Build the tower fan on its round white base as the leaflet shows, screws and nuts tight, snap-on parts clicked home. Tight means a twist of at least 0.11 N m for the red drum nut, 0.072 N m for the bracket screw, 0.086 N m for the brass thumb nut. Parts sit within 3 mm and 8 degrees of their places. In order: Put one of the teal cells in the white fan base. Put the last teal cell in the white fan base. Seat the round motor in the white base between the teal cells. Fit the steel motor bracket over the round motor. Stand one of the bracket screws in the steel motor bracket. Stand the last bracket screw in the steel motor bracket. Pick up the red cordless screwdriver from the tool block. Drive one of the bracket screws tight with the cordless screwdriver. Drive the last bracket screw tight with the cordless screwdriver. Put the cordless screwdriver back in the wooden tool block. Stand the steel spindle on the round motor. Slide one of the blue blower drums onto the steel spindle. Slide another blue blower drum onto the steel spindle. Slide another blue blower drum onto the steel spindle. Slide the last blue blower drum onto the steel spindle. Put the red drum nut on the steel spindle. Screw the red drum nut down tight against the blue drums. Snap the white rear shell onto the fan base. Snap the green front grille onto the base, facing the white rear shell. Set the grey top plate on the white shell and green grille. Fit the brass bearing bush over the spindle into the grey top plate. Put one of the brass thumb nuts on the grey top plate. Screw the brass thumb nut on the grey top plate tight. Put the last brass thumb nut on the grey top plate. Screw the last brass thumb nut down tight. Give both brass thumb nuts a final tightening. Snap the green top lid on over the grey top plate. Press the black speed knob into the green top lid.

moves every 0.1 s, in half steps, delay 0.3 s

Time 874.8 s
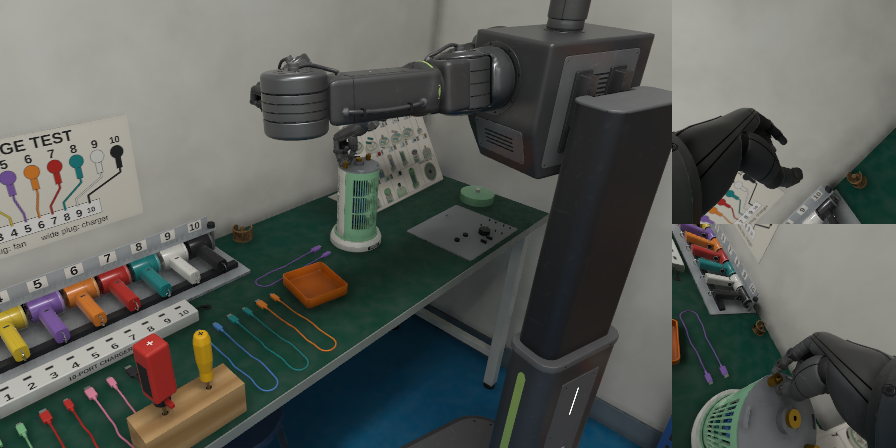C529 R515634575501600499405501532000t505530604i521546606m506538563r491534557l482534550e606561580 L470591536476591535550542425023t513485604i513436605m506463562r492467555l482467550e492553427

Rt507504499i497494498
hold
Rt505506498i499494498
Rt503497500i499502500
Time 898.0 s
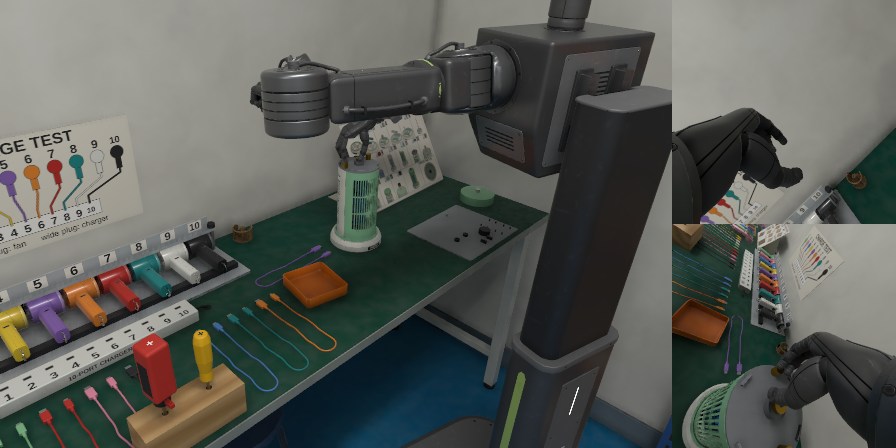C529 R521631575499600503402500481026t512520604i518559605m504558605r489559602l477561592e614562584 L470591536476591535550542425023t513485604i513436605m506463562r492467555l482467550e492553427

hold
R504504498
R504510498
R504514498
R504520498
R504524500
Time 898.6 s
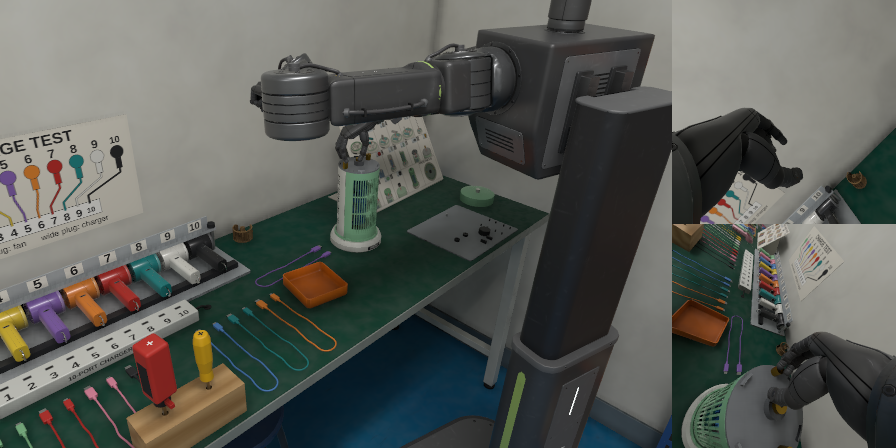C529 R520631575499600503402499481026t512520604i518558605m504558605r489559602l477561592e614563584 L470591536476591535550542425023t513485604i513436605m506463562r492467555l482467550e492553427

R504528500i500501501
R506528501m500501501
R506528501m500502501
hold
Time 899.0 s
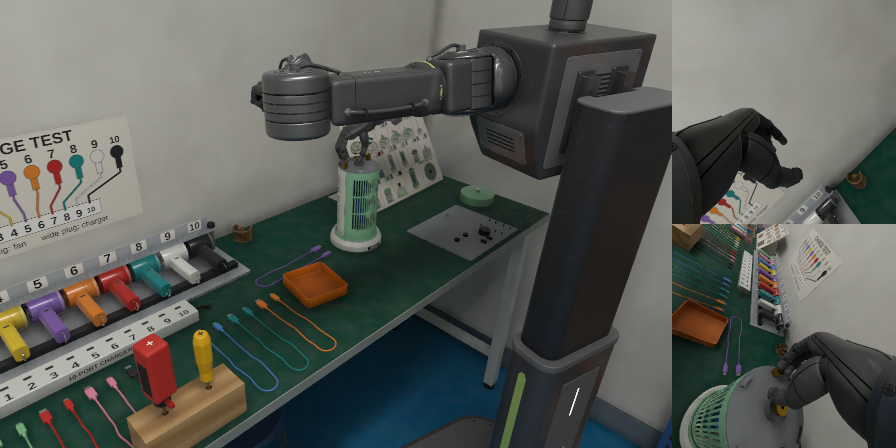C529 R520632575497600503402498481025t512520604i517557604m504558605r489559602l477561592e614564584 L470590535476591535550542425023t513485604i513436605m506463562r492467555l482467550e492553428

hold
R506530501503502494500m500503502
R506530499503510494500i501503502m500504502
R506532499501516492500
R506534497501520492500
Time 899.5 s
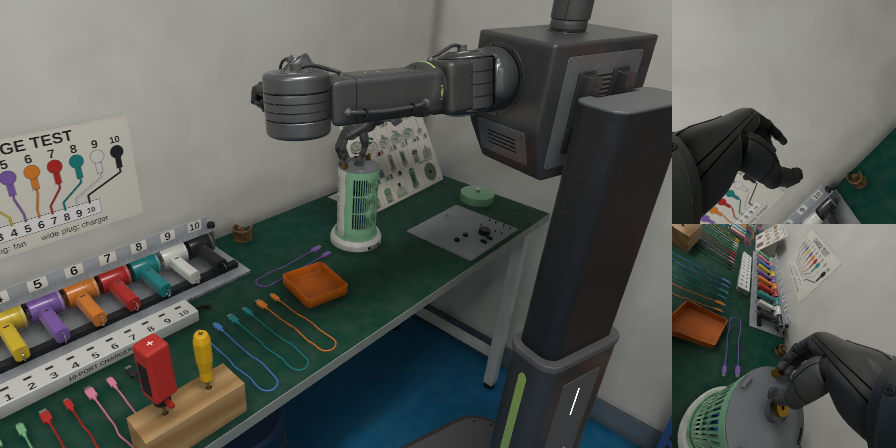C529 R520632575496600503402497481024t512520604i517557604m503557604r489559602l477561592e614565584 L470591535476591535550542425023t513485604i513436605m506463562r492467555l482467550e492553428

R506534497501522494500m500505502
R508534497501522494500i501505503
R508534497501520494500m500506502
Ri501507503
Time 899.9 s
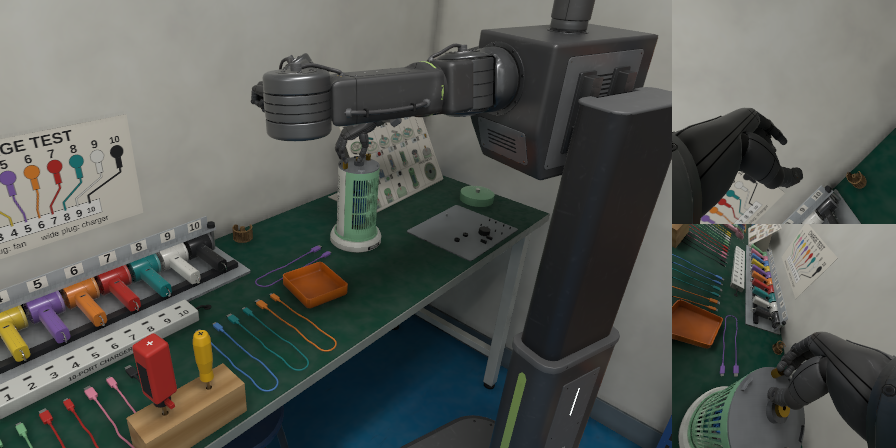C529 R520632575496600504401497488023t512520604i517556604m504557604r489559602l477561592e614563584 L470590535476591535550542425023t513485604i513436605m506463562r492467555l482467550e492553428

Ri501508503m499506502
hold
R506536501i502509503
R506536501499500492500i502510502
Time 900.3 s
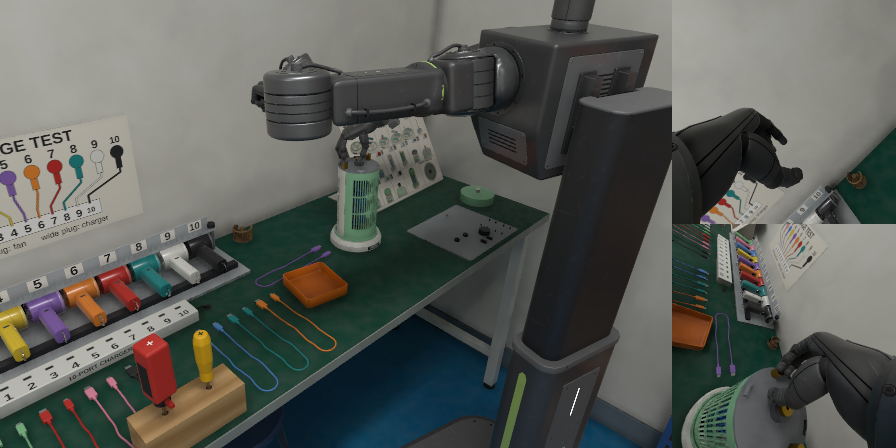C529 R520632574496600504400496499024t512520604i517555605m504558605r489559602l477561592e613561584 L470590535476591535550542425023t513485604i513436605m506463562r492467555l482467550e492553428

hold
Ri502511502
Rm500503502
Ri502511502m500502502
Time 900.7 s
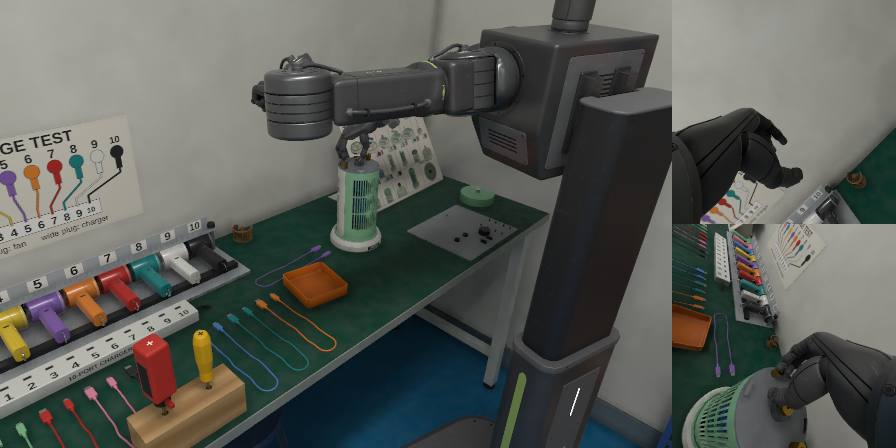C529 R520631574496600504400496500025t512520604i517556605m503560606r489559602l477561592e613561584 L470590535476591535550542425023t513485604i513436605m506463562r492467555l482467550e492553428

R504536498499506492500i503512502
R504536498499514492500
R504536496499520492500i502513502
R504536496499522492500m500501501
R503536494499522492500i502514502
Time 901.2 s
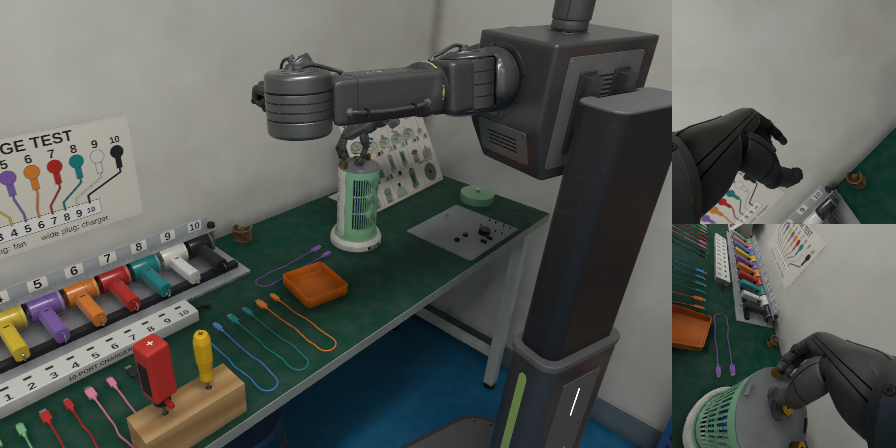C529 R520631574496600504400496501025t512520604i517556605m503560605r489559602l477561592e613561584 L470590535476591535550542425023t513485604i513436605m506463562r492467555l482467550e492553428

R502536496499522492500
Ri502515502m500500501
R504536498499510492500m500499501
Ri503516502
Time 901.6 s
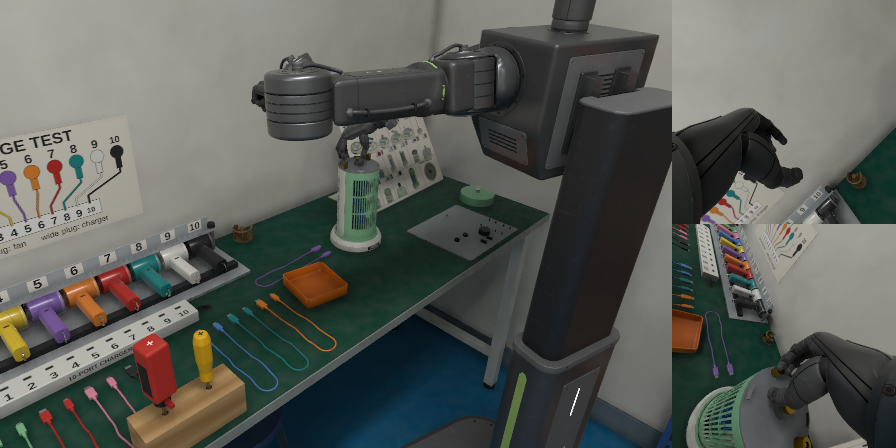C529 R520631574497600504401496512026t512520604i518556605m503561605r489559602l477561592e613562584 L470590535476591535550542425023t513485604i513436605m506463562r492467555l482467550e492553428

hold
Ri502516502m500498501
Ri502517502
R502536498497504494500m500497501
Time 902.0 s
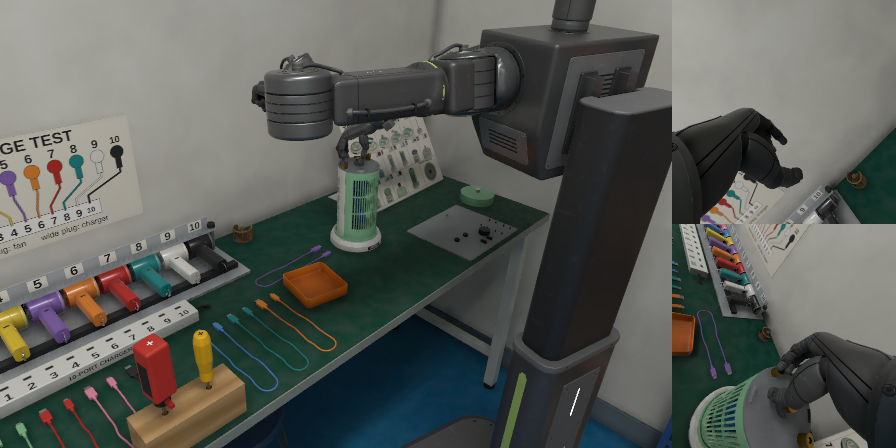C529 R520632573497600504402496518026t512520604i518557605m504561605r489559602l477561592e613562583 L470590535476591535550543425023t513485604i513436605m506463562r492467555l482467550e492553428

R502536498497510494500
R502534496497516494500i502518502m500496501
R502536496497520492500
R502536496497522492500i502519501
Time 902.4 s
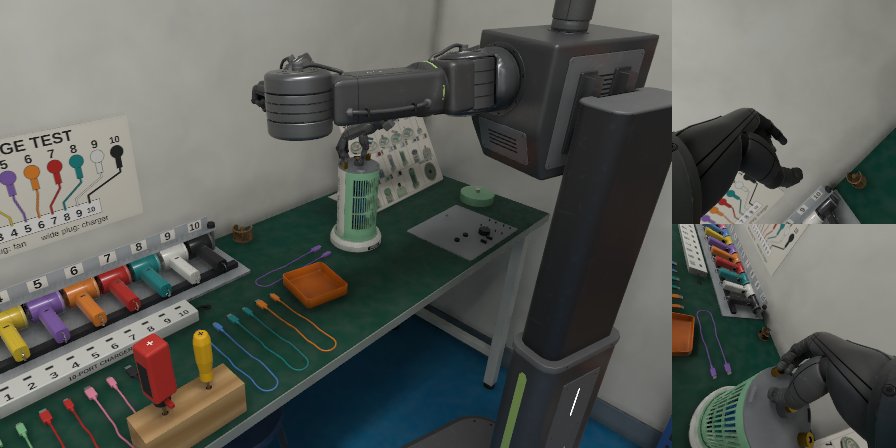C529 R520632573497600504402496519026t512520604i518557605m504561605r489559602l477561592e613562583 L470590535476591535550542425023t513485604i513436605m506463562r492467555l482467550e492553428

R500536496497524492500
R500536496497520494500m500495501
R502534496497514494500i502520502
hold
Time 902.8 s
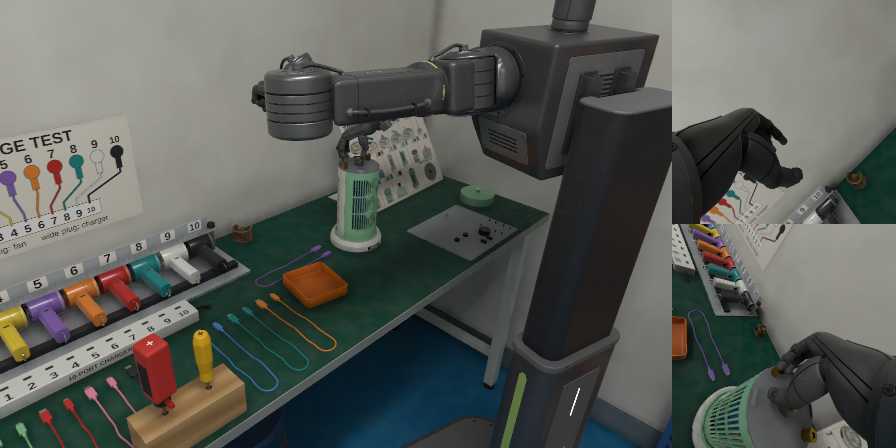C529 R520631573497600503404496529026t512520604i518557605m503560605r489559602l477561592e612563583 L470590535476591535550542425023t513485604i513436605m506463562r492467555l482467550e492553428

Rm500495502
Ri502521501m500494501
Ri502521501
Rm500493501
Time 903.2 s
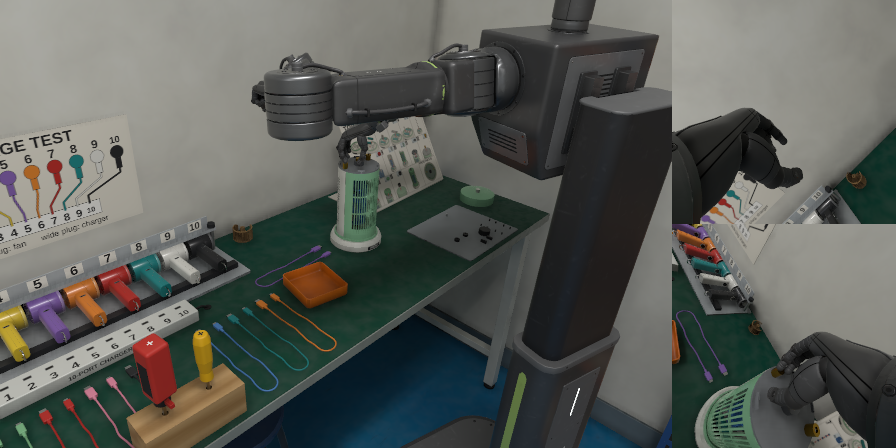C529 R520632573497600504407496537026t512520604i518557605m503560605r489559602l477561592e611564582 L470590535476591535550542425023t513485604i513436605m506463562r492467555l482467550e492553428

R502536498497506492500
R502536498499514492500m500493501
R500536496499520492500i502521501m500492501
R500536496499522492500
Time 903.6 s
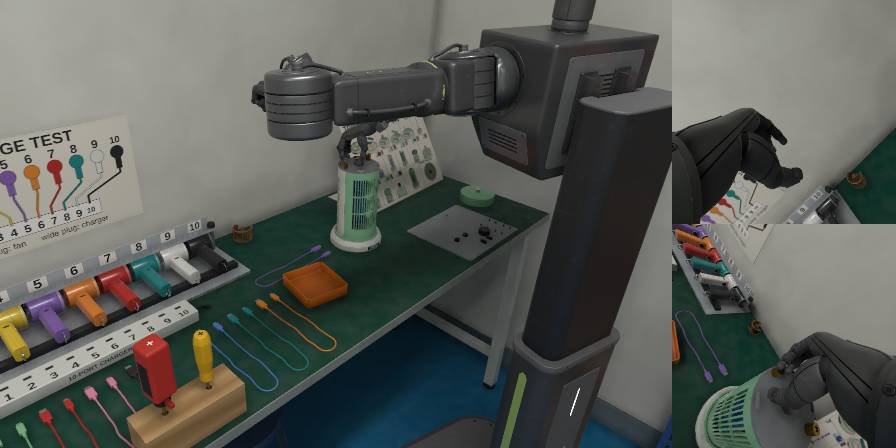C529 R520631572497600504407496537026t512520604i518558605m503560606r489559602l477561592e611564582 L470590535476591535550542425023t513485604i513436605m506463562r492467555l482467550e492553428

R500536496499524492500m501492500
R502536496497522492500
R502536498497518492500i502518500
Rm501491499
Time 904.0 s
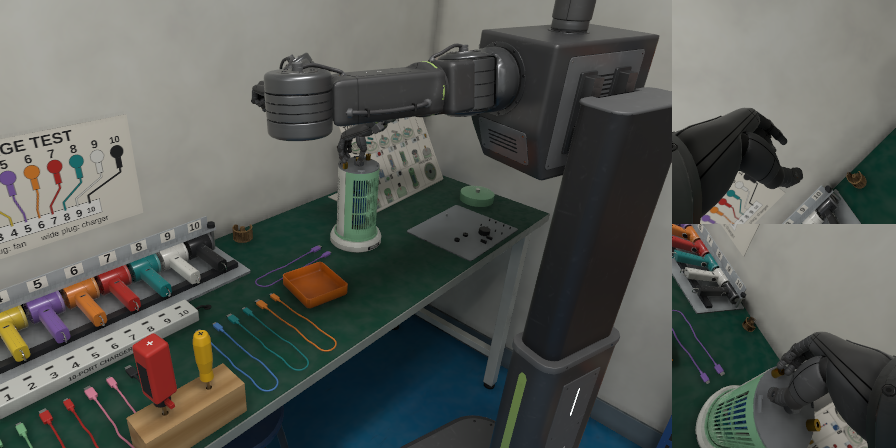C529 R519631572498600505411496545027t512520604i518559606m502560606r489559602l477561592e610565581 L470590535476591535550543425023t513485604i513436605m506463562r492467555l482467550e492553428

Ri502517500m501491499
hold
Ri501517500
Rm502491499
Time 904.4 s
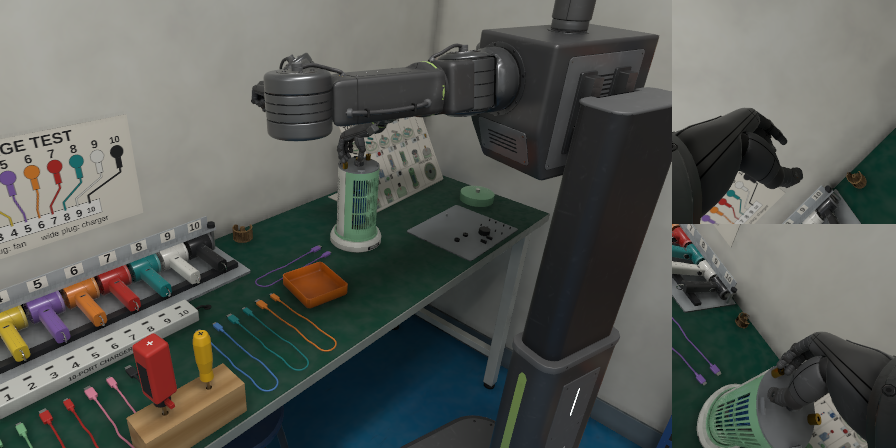C529 R519631572499600507416496554027t512520604i518560606m503560606r489559602l477561592e608565580 L470590535476591535550543425023t513485604i513436605m506463562r492467555l482467550e492553428

R506532501i501516501
R506530501
R506526501
R504524500
R504520500i500514501
R504518500
R504516500
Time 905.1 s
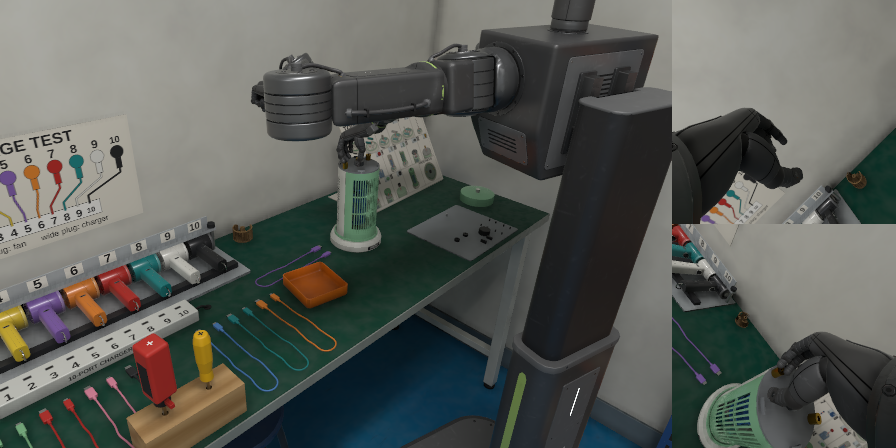C529 R519631572500600506416496554027t512520604i518561605m504559606r489559602l477561592e607565580 L470590535476591535550542425023t513485604i513436605m506463562r492467555l482467550e492553428

R506512499i500502500m500492499
R509506495i499490500
R511502493i499487499m500496500
R511500495i500490499m500496501
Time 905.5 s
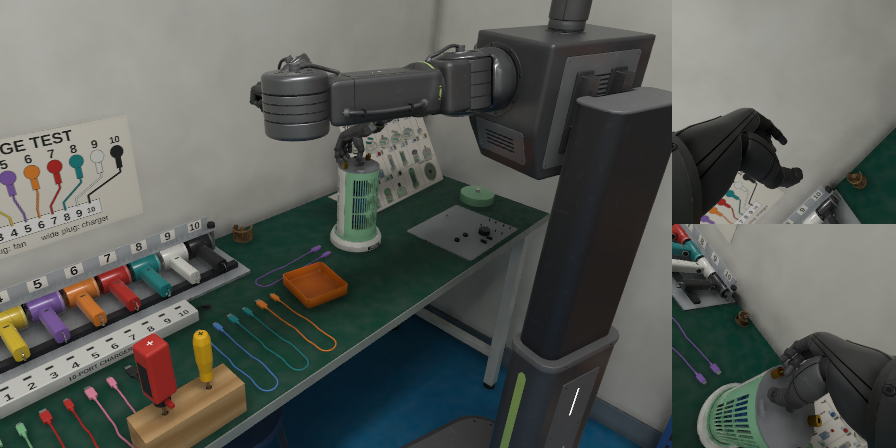C529 R518632572501600506416498554032t512520604i518573606m504556604r489559602l477561592e607565580 L469591536476591535551542425023t513485604i513436605m506463562r492467555l482467550e492553428

R508498497m500496500
R506498497
R506496497i500497499m499496499
R506494497
